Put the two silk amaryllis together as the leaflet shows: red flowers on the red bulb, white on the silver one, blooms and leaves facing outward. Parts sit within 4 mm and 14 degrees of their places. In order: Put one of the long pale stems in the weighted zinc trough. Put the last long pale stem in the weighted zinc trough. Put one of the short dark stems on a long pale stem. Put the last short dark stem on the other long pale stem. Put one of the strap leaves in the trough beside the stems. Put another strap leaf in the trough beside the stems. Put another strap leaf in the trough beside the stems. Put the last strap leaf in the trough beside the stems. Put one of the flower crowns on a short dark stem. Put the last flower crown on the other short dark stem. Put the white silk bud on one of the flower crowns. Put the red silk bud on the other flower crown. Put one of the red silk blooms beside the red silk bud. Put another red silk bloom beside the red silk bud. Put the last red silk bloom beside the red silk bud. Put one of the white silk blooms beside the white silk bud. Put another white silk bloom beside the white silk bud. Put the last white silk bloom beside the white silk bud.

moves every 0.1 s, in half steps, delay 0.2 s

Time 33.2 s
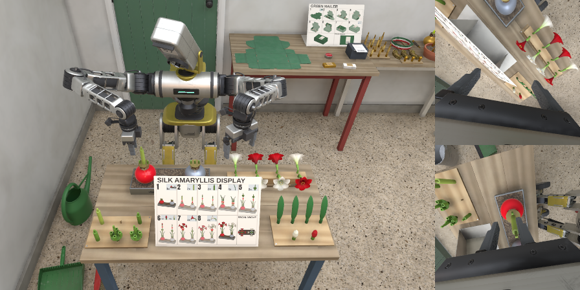C543 R410757506501600500496500600040e356695552 L526721479500600500581500558110e563688537

R433544409
R445548400
R456550396
R461550393
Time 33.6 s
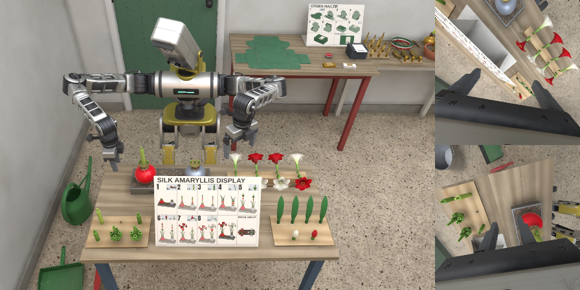C543 R398765489501600501496499600040e357700548 L526721479500600500581500558110e563688537

R464550394
R465552400498502501500
R467550413
R474544432
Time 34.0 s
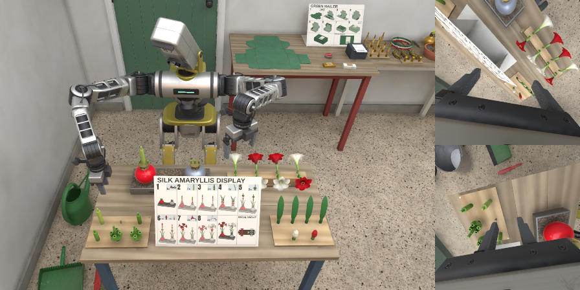C543 R389777465501600501497499600040e367707534 L526721479500600500581500558110e563688537

R482536455
R489524476
R499510489
R503502496498500501500
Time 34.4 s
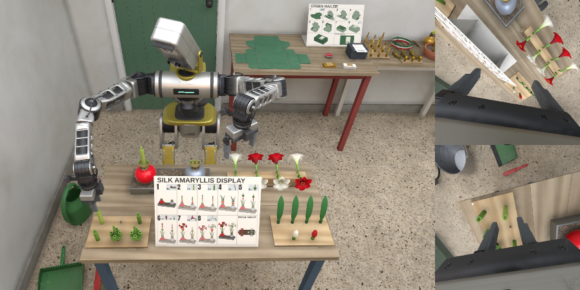C543 R385783457501600501497499600040e375714527 L526722479500600500581500558110e563688537

hold
hold
R500512500
R500528500
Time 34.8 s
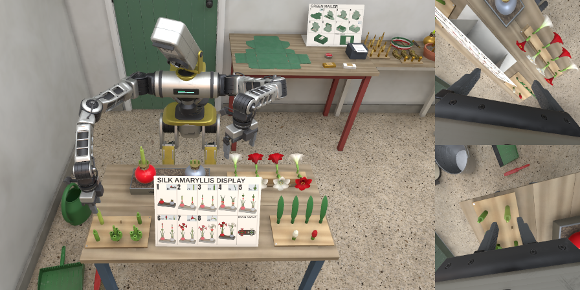C543 R385783457500600500497500600040e375714527 L526721479500600500581500558110e563688537

R500546500
R500554500
R500554500
R502544499
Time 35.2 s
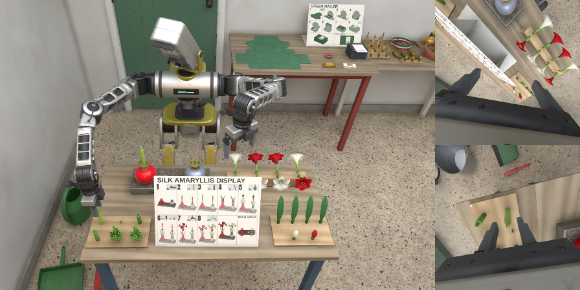C543 R385793457500600500497500600040e376719526 L526721479500600500581500558110e563688537

R502534499
R500526500
R498518501
R500512500
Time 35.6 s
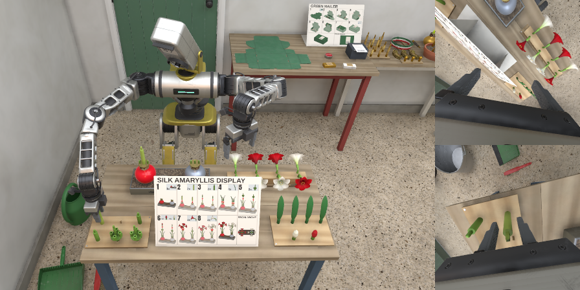C543 R385800457500600500497500600040e378723525 L526721479500600500581500558110e563688537

hold
hold
R500500500500500500460
hold
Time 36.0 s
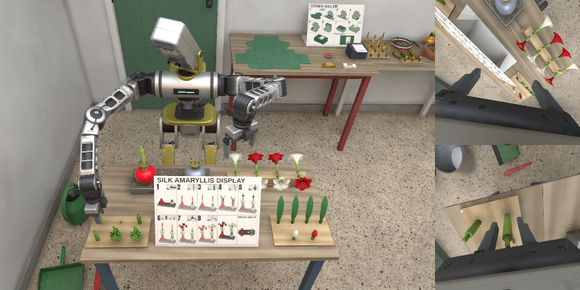C543 R385801457500600500497500600040e378724525 L526721479500600500581500558110e563688537

hold
hold
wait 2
R500486500
R500472500500498500500
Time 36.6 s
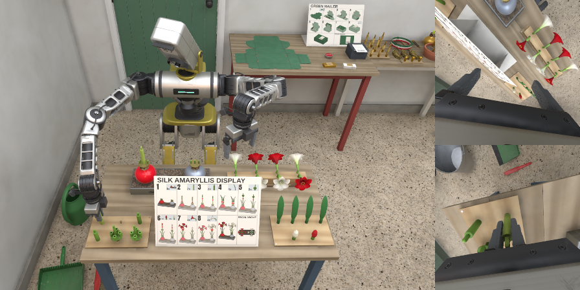C543 R385801457500600500497500600015e378724525 L526721479500600500581500558110e563688537

R504462503500494500500e497470504
R511458508500488500500e491464505
R535454522500476500500e480462513
R557454537502464499500e477460517
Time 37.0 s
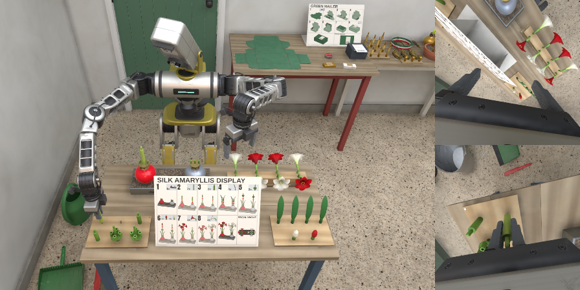C543 R386794457500600500493500600015e376718526 L526721479500600500581500558110e563688537

R581452551502458499500
R593454560500456500500
R601456565500456500500
R602460564502456499500
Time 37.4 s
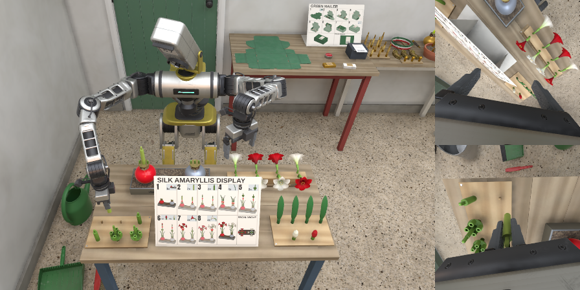C543 R399785466500600500468500595015e372709530 L526721479500600500581500558110e563688537

R604462563502458499500
R605462565502458499500
R604462568502458499500
R603464566502460499500
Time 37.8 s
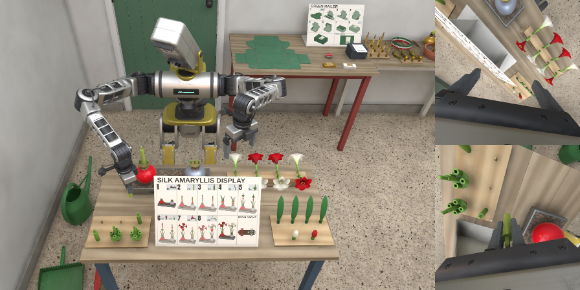C543 R424776481500600500437500578015e374703530 L526722479500600500581500558110e563688537

R603464566502460499500e544470485
R605466565502458499500e553466484
R605466565501458497500e559472483
R603468566500458500500
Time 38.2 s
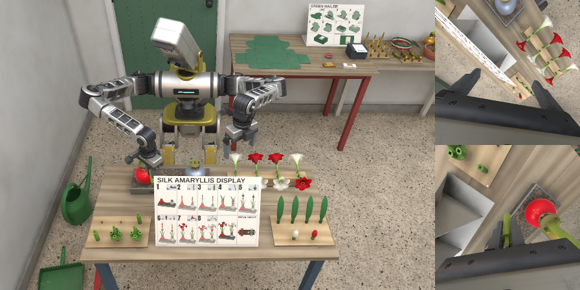C543 R446768496500600501417500555015e383696527 L526721479500600500581500558110e563688537

R603466566500456500500
R602468564502454499500
R596474561502456499500
R585480554501458497500
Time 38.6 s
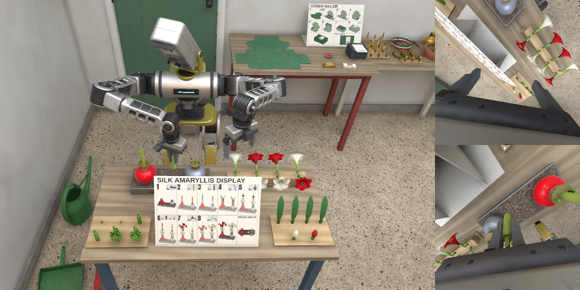C543 R468761510500600501403500525015e398692524 L526721479500600500581500558110e563688537

R560490538499464498500
R535498522500474500500
R514502508502486499500
R504502503
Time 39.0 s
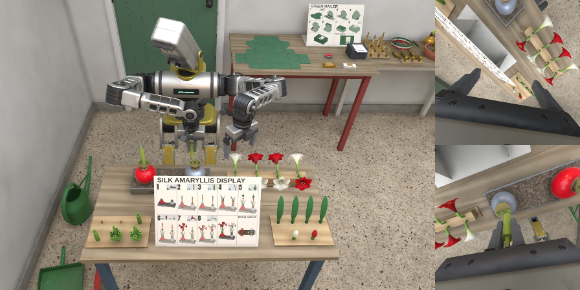C543 R480758518500600501400500501015e410691523 L526721479500600500581500558110e563688537

hold
hold
R500502491498500501500
R499504482
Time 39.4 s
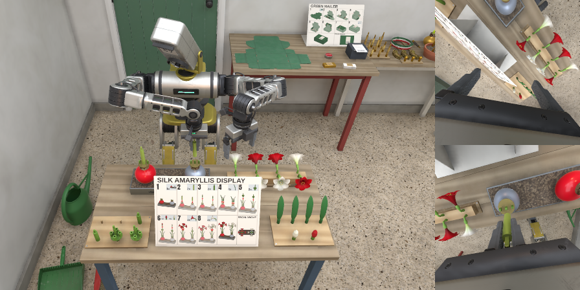C543 R481759519500600501400500497015e410692522 L526721479500600500581500558110e563688537

R500512484
R501518490
R500522496
R499522498
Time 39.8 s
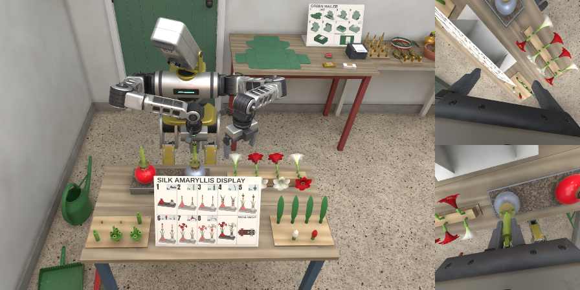C543 R482761516500600501400500497015e411693522 L526721479500600500581500558110e563688537

R500522500
R500520500
R500518500
R500516500
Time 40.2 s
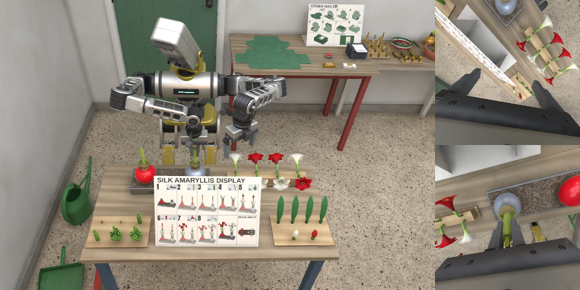C543 R482766516500600501400500497015e411695521 L526721479500600500581500558110e563688537

hold
hold
hold
R500502500500502500521
hold
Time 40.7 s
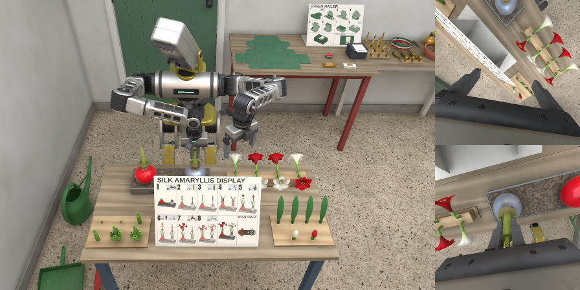C543 R482768516500600501400500497015e412696521 L526721479500600500581500558110e563688537

R500500500
hold
R500490500
R500476500
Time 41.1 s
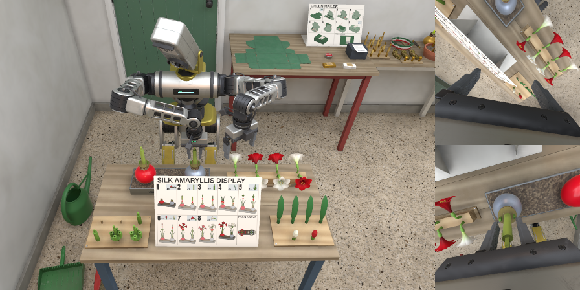C543 R482768516500600501400500498036e412696521 L526722479500600500581500558110e563688537

R500458500
R500444500
R497444490500506500500
R492456477500518500500
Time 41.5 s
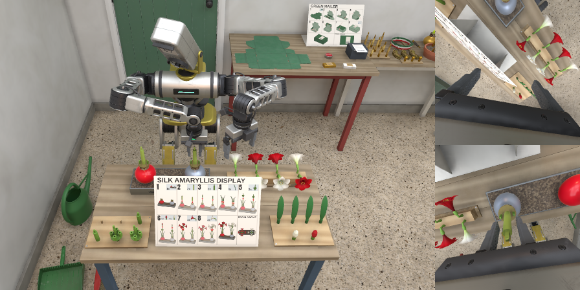C543 R481761516500600501400500498036e411693522 L526721479500600500581500558110e563688537

R474476457500532500500
R449494437500546500500
R422504426500556500504
R401508429500560500500
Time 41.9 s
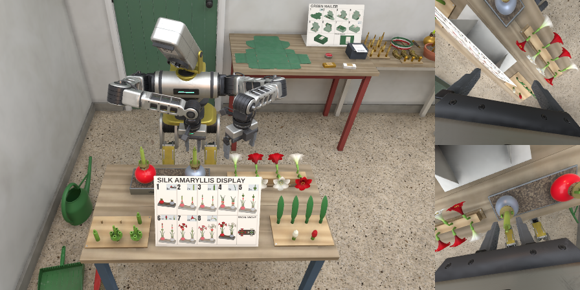C543 R476754507500600500402500520036e406690523 L526721479500600500581500558110e563688537

R390512438500558500500e423502518
R386518444500558500500
R387524446498556501500
R391534444499556503500
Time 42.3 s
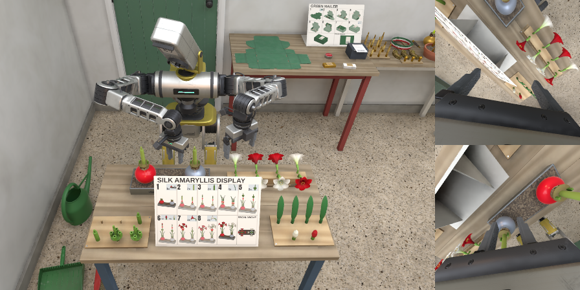C543 R457756495501600501416500555040e390692527 L526721479500600500581500558110e563688537

R399546437501556502500
R411558431500556500500
R429572425498554501500
R449582421498552501500
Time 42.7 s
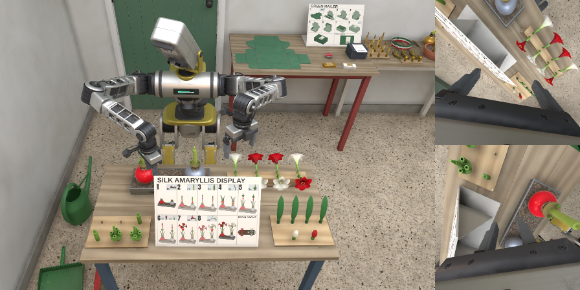C543 R432766480501600500451500587040e380698528 L526721479500600500581500558110e563688537

R470586421499546503500
R489582426498540501500
R502570442498534501500
R505552460498526501500
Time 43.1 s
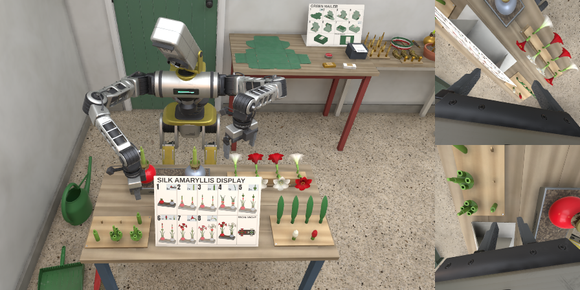C543 R424781465500600501480499598040e387709522 L526721479500600500581500558110e563688537

R508532477498516501500
hold
hold
hold
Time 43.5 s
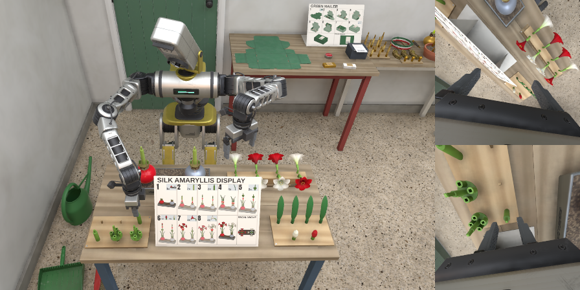C543 R425791458500600500497500600040e393715519 L526721479500600500581500558110e563688537

R500500500
R500502500
R500512500
R500524500
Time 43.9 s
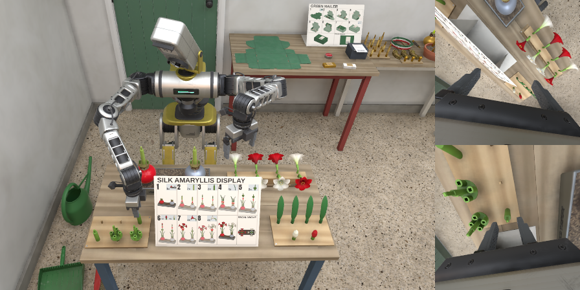C543 R425791458500600500497500600040e393715519 L526721479500600500581500558110e563688537

R500538500
R500548500
R500548500
R500538500
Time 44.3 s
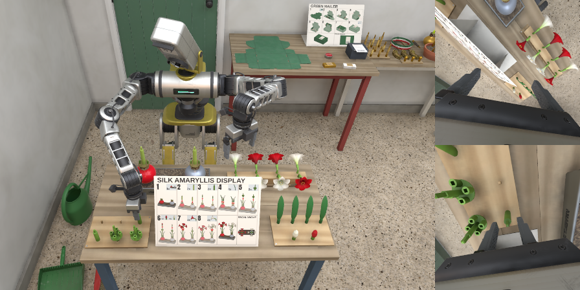C543 R425798458499600500497500600040e394720519 L526721479500600500581500558110e563688537

R500528500
R500522500
R500516500
R500512500
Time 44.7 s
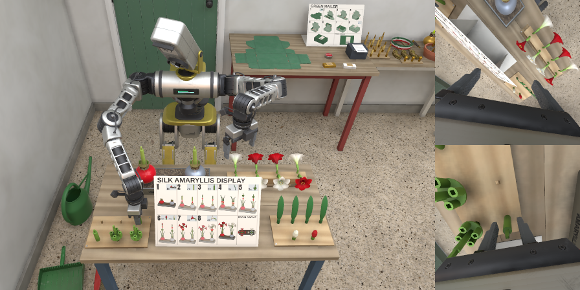C543 R425805458500600500497500600040e395724518 L526721479500600500581500558110e563688537

hold
R500502500
R502500499500500500460
hold
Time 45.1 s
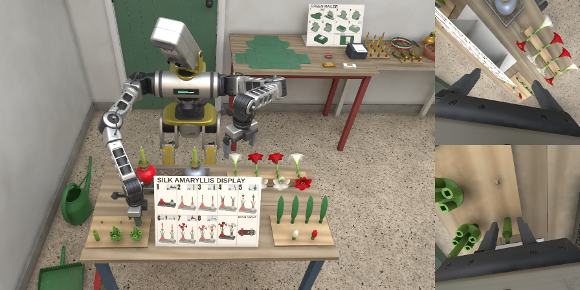C543 R425807458500600500497500600037e396725518 L526721479500600500581500558110e563688537

R500500500
hold
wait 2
R500486500
R500472500
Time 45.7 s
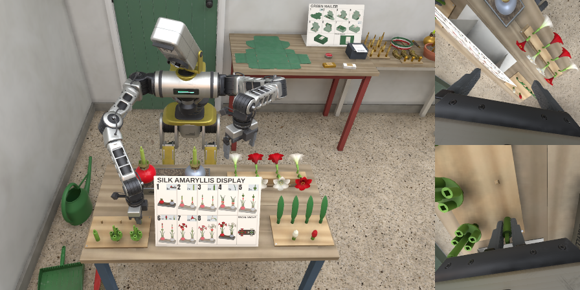C543 R425807458500600500497500600015e396725518 L526721479500600500581500558110e563688537

R501458502
R501450506
R502436524e474446510
R504422544
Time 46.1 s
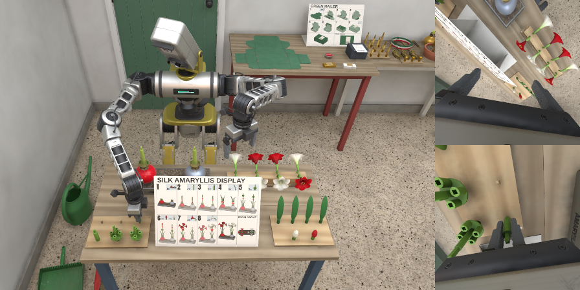C543 R425800458500600499497501600015e393720519 L526722479500600500581500558110e563688537

R506410563
R508406576502500499500
R509404582
R510402584
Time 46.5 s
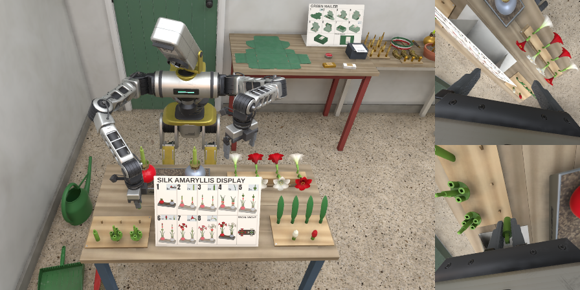C543 R426781470500600499497501600015e383704525 L526722479500600500581500558110e563688537

R508404585
R505406587
R502410590e464450554
R500416594e465454556
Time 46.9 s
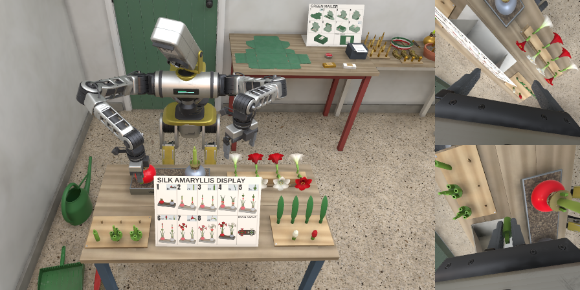C543 R428763486500600499497501600015e374692535 L526722479500600500581500558110e563688537

R499428592e466466553
R498444586e469478547
R497468568e477488536
R499484548
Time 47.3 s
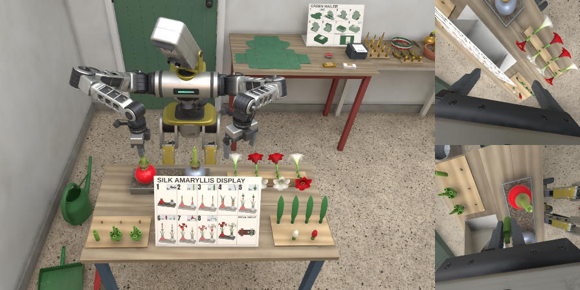C543 R428746505500600499497501600015e366685546 L526721479500600500581500558110e563688537

R498496526502500499500
hold
R500500500
hold
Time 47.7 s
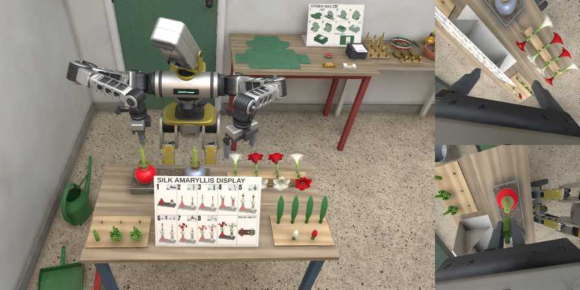C543 R427743514500600499497501600015e364684550 L526721479500600500581500558110e563688537

R500500500
R491502500
R484506500
R486512499
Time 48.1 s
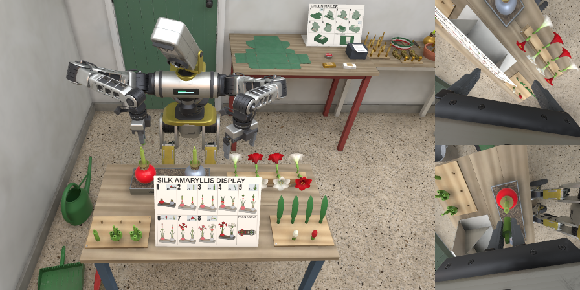C543 R426743514500600500497500600015e364684550 L526721479500600500581500558110e563688537

R490518499501498502500
R495520498
R500522500500500500500
R500522500
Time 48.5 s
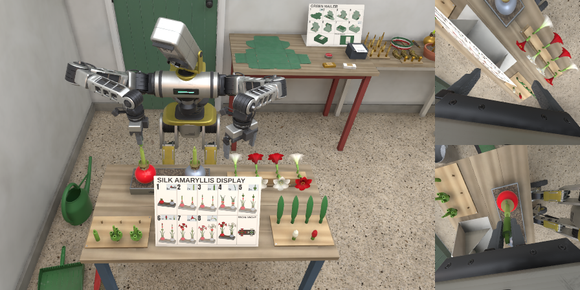C543 R424746514500600500496500600015e362686550 L526721479500600500581500558110e563688537

R500522500
R500518500
R500514500
hold
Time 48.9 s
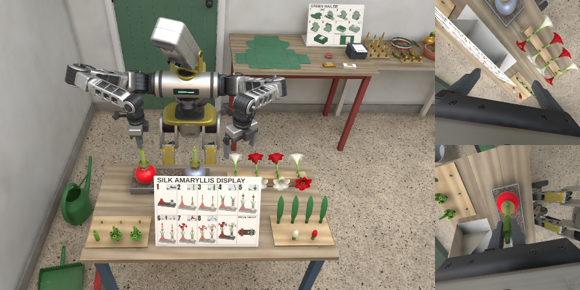C543 R424751514500600500496500600015e362688549 L526721479500600500581500558110e563688537

R500502500
hold
hold
R500500500500500500520
hold
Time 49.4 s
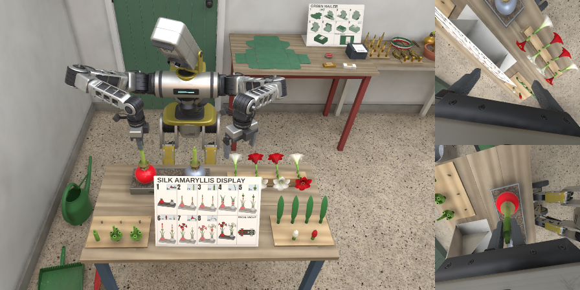C543 R424752514500600500496500600015e362688549 L526721479500600500581500558110e563688537

hold
hold
R500492500
R500476500
R500458500
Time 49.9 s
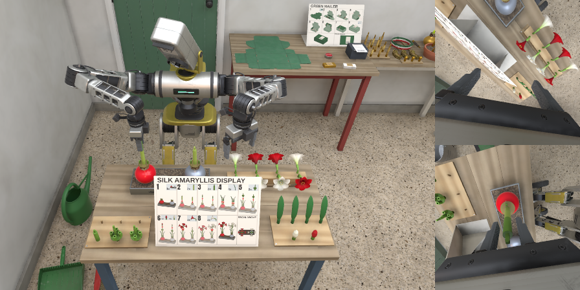C543 R424752514500600500496500600035e362688549 L526721479500600500581500558110e563688537

R500444500
R490450494499492503500
R471468482499480507500
R449496462498464513500e497504502
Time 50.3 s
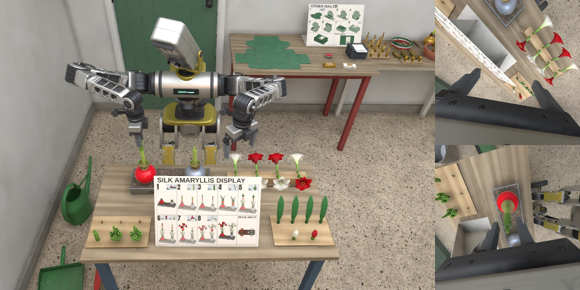C543 R424742514500600500496500600035e362685551 L526721479500600500581500558110e563688537

R431524442496448518500
R425544423493440520504
R429560409491436521500
R438568402488438520500
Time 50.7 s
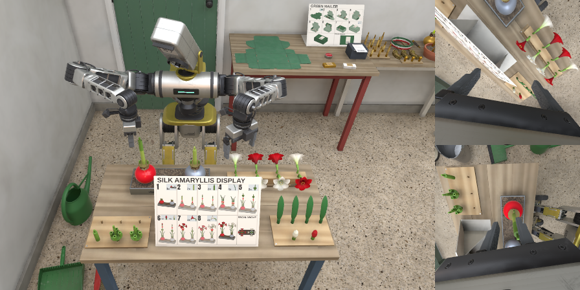C543 R410744502489599495461500592039e360689550 L526721479500600500581500558110e563688537

R450572397485440518500e504530475
R457574394484442516500
R463574392483444514500
R466572390483446510500
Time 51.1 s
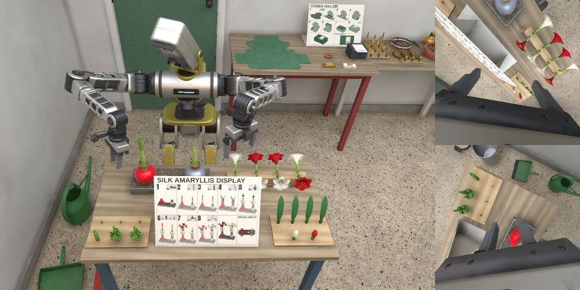C543 R399759480482596480425500566039e361696544 L526721479500600500581500558110e563688537

R470570389482450508500
R472570388481452506500e518540467
R472568388482452505500e523546464
R472562392481454504500
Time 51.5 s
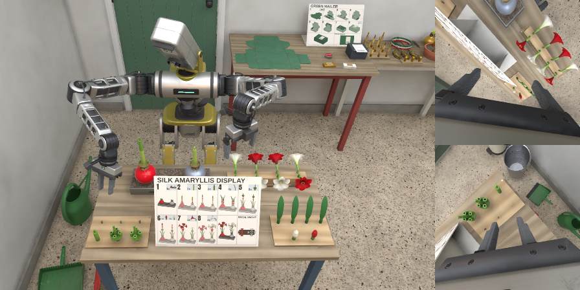C543 R393773460485592465408500538039e364705537 L526721479500600500581500558110e563688537

R473558403483458503500
R479548420485466502500
R485536444488474500500
R491522468490484499500
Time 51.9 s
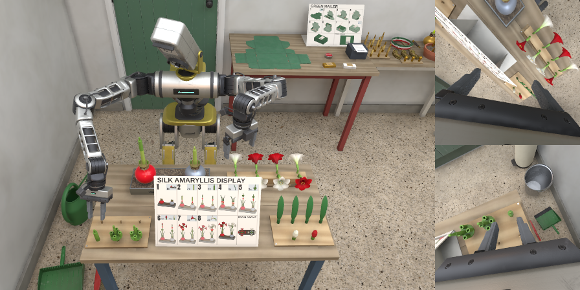C543 R387787437497587451400500505039e370717530 L526721479500600500581500558110e563688537

R497510486495492498500
hold
hold
hold
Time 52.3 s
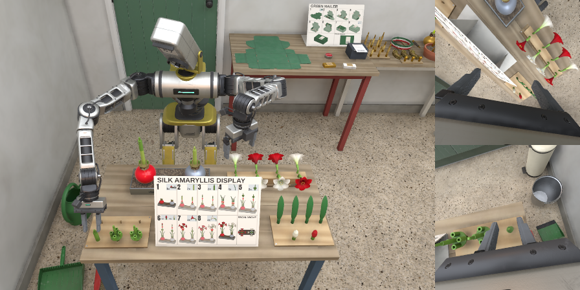C543 R385790433502585448400500497039e371721529 L526721479500600500581500558110e563688537

hold
R500512500
R502524499
R502540499
R500548500
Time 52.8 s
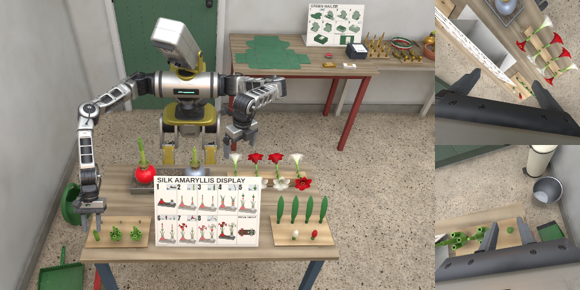C543 R385792433502585448400500497039e372723529 L526721479500600500581500558110e563688537

R500546500
R502538499
R500528500
R498524501
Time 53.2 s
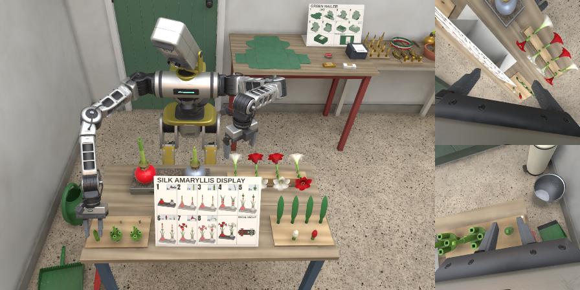C543 R386800433502585448400500497039e374728528 L526721479500600500581500558110e563688537

R500516500
R503512501
R500506500
hold
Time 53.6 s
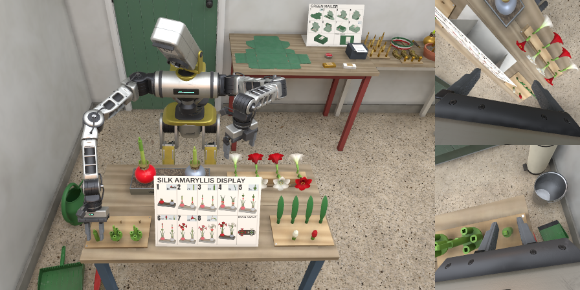C543 R386805433502585448400500497039e375730527 L526721479500600500581500558110e563688537

hold
R500500500500500500460
hold
hold
